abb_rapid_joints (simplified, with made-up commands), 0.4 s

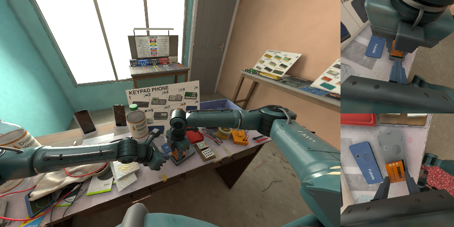R joints 76 37 -92 104 77 -82 -44, 430 -131 52, 0 1 -100, -93 -37 0, 41. L joints 77 26 -102 110 54 -38 28, 408 -79 73, 22 -64 -73, -94 -34 1, 0. Torso joints 327. Base. Head -14 36. Camera 114 -21 531, 78 -20 -59, -24 -97 0
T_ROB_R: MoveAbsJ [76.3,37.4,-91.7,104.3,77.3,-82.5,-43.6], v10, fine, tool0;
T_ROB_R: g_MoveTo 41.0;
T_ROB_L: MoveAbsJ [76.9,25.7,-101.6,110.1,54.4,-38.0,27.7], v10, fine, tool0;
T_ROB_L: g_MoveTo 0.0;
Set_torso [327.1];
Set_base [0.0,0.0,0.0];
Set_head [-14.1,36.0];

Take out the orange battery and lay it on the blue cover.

T_ROB_R: MoveAbsJ [77.1,31.4,-90.6,89.0,79.6,-82.1,-53.6], v200, fine, tool0;
T_ROB_R: g_MoveTo 35.1;
T_ROB_L: MoveAbsJ [76.7,25.7,-101.6,110.1,54.2,-37.9,27.8], v10, fine, tool0;
Set_torso [328.3];
